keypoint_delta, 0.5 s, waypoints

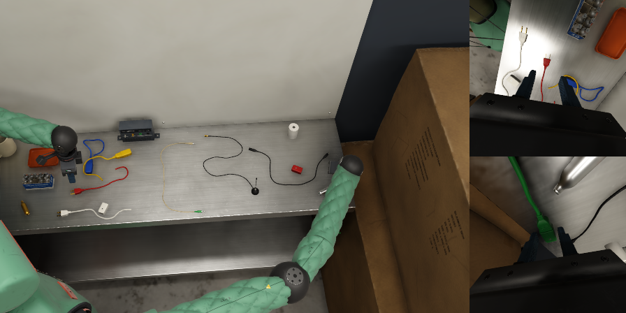R 434 1605 946, 4 88 46, -99 -1 10, 39. L -562 1492 857, -13 99 -4, -24 1 97, 46. Camera 1624, 1 85 53, 100 -2 0

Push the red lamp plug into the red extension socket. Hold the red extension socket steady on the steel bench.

R469450510525497490511515477 L500506500
